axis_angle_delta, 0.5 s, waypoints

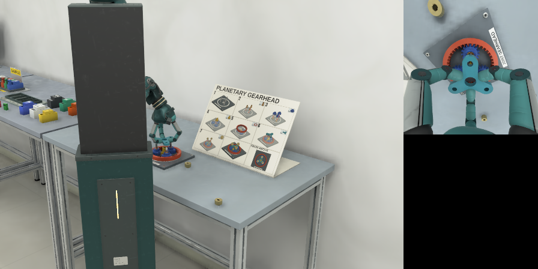R 268 -184 69, 0 -1 -100, 36 93 -1, 31, tips 0 -24 135, 20 12 134, -20 12 135. Base. Camera -1507 -63 745, 93 -14 -34, -15 -99 1

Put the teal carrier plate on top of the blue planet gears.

position: 0.0 -0.1 -0.5; rotation: 0.77 -0.48 -0.43 0.3; gripper: 1.6; thumb: 0.0 0.6 -0.3; index: -0.8 -0.5 -0.5; middle: 0.8 -0.5 -0.4
base: 0.0 0.0 0.0
